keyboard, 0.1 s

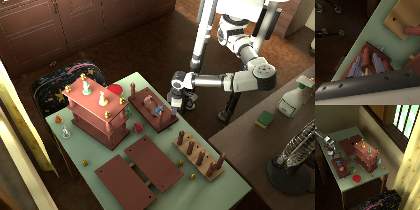R 151 1178 892, 0 100 0, -6 0 -100, 33. Base. Camera 1276, 4 79 61, 100 -5 0

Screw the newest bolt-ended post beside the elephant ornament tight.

> q13
